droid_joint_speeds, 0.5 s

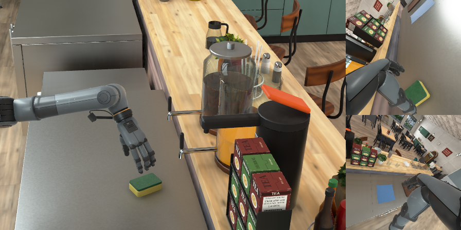R joints 153 41 -95 55 -62 99 -134, 434 58 1543, 0 0 -100, 100 0 0, 96, tips 17 -13 122, 29 106 124, 6 107 125, -18 107 121. L joints -23 53 42 91 79 -74 -53, 355 684 964, 5 16 -98, -94 34 1, 90, tips 17 7 123, 28 -100 125, 6 -100 125, -17 -100 121. Torso joints 717. Camera 1364 -523 1974, -51 72 -47, 81 59 2

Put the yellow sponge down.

done
